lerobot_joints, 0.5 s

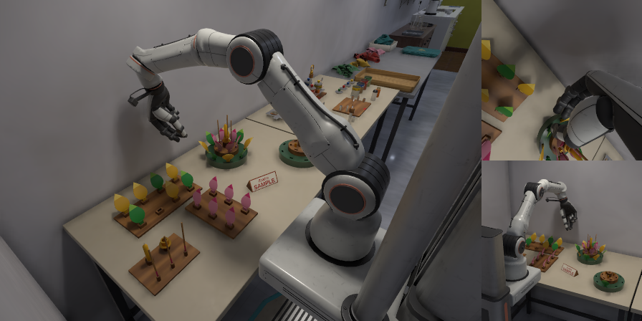R joints -5 43 63 -43 81 -24, 721 -26 193, -48 -38 -79, 86 -1 -52, 20, tips 21 46 176, 34 87 178, 9 87 178, -14 57 94, -30 55 84. Torso joints 551. Base. Camera -41 508 698, 53 -62 -57, -76 -65 -1
{"j1.pos": -4.5, "j2.pos": 43.0, "j3.pos": 63.1, "j4.pos": -43.4, "j5.pos": 81.4, "j6.pos": -24.3, "grip.pos": 15, "thumb_x.pos": 21.1, "thumb_y.pos": 45.5, "thumb_z.pos": 176.2, "index_x.pos": 33.6, "index_y.pos": 87.0, "index_z.pos": 178.2, "middle_x.pos": 9.0, "middle_y.pos": 87.3, "middle_z.pos": 177.7, "ring_x.pos": -13.9, "ring_y.pos": 56.9, "ring_z.pos": 93.8, "little_x.pos": -30.1, "little_y.pos": 55.4, "little_z.pos": 84.3, "t1.pos": 551.3, "forward.pos": 0.0, "left.pos": 0.0, "turn_left.pos": 0.0}

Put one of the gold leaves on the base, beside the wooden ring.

{"j1.pos": -5.5, "j2.pos": 49.7, "j3.pos": 65.9, "j4.pos": -39.0, "j5.pos": 67.7, "j6.pos": -21.1, "grip.pos": 15, "thumb_x.pos": 21.3, "thumb_y.pos": 45.4, "thumb_z.pos": 176.2, "index_x.pos": 33.5, "index_y.pos": 86.8, "index_z.pos": 178.2, "middle_x.pos": 9.0, "middle_y.pos": 87.4, "middle_z.pos": 177.7, "ring_x.pos": -13.9, "ring_y.pos": 57.6, "ring_z.pos": 93.1, "little_x.pos": -29.7, "little_y.pos": 55.3, "little_z.pos": 84.3, "t1.pos": 551.3, "forward.pos": 0.0, "left.pos": 0.0, "turn_left.pos": 0.0}
